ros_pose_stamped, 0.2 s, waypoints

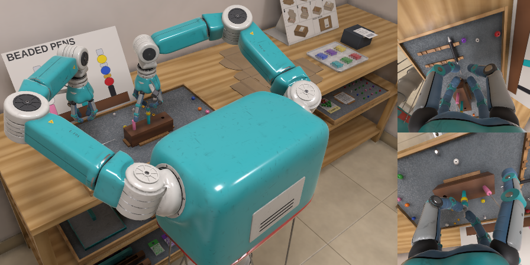R 461 -23 148, -1 0 -100, 89 45 -1, 9, tips 0 -11 111, 83 0 118, 0 12 111, -82 0 118. L 537 173 149, -1 -1 -100, 89 45 -1, 24, tips 0 19 123, 18 0 123, 0 -18 123, -18 0 123. Base. Camera -418 564 930, 56 -52 -65, -65 -76 6
right_pose: {position: {x: 0.4608, y: -0.0227, z: 0.1482}, orientation: {x: -0.526, y: -0.851, z: 0.003, w: 0.001}}
right_gripper: {position: 0.0094}
right_thumb: {thumb_x: 0.0000, thumb_y: -0.0108, thumb_z: 0.1108}
right_index: {index_x: 0.0830, index_y: 0.0000, index_z: 0.1178}
right_middle: {middle_x: 0.0000, middle_y: 0.0120, middle_z: 0.1109}
right_ring: {ring_x: -0.0825, ring_y: 0.0000, ring_z: 0.1180}
left_pose: {position: {x: 0.5369, y: 0.1731, z: 0.1492}, orientation: {x: 0.524, y: 0.852, z: -0.007, w: 0.001}}
left_gripper: {position: 0.0235}
left_thumb: {thumb_x: 0.0000, thumb_y: 0.0186, thumb_z: 0.1230}
left_index: {index_x: 0.0182, index_y: 0.0000, index_z: 0.1230}
left_middle: {middle_x: 0.0000, middle_y: -0.0184, middle_z: 0.1228}
left_ring: {ring_x: -0.0182, ring_y: 0.0000, ring_z: 0.1231}
base: {forward: 0.0000, left: 0.0000, turn_left: 0.000}

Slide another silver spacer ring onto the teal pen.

right_pose: {position: {x: 0.4608, y: -0.0226, z: 0.1635}, orientation: {x: -0.526, y: -0.851, z: 0.003, w: 0.001}}
right_gripper: {position: 0.0226}
right_thumb: {thumb_x: 0.0000, thumb_y: -0.0183, thumb_z: 0.1107}
right_index: {index_x: 0.0895, index_y: 0.0000, index_z: 0.1138}
right_middle: {middle_x: 0.0000, middle_y: 0.0186, middle_z: 0.1108}
right_ring: {ring_x: -0.0895, ring_y: 0.0000, ring_z: 0.1140}
left_index: {index_x: 0.0186, index_y: 0.0000, index_z: 0.1226}
left_middle: {middle_x: 0.0000, middle_y: -0.0185, middle_z: 0.1227}
left_ring: {ring_x: -0.0185, ring_y: 0.0000, ring_z: 0.1226}
base: {forward: -0.0002, left: 0.0000, turn_left: 0.000}
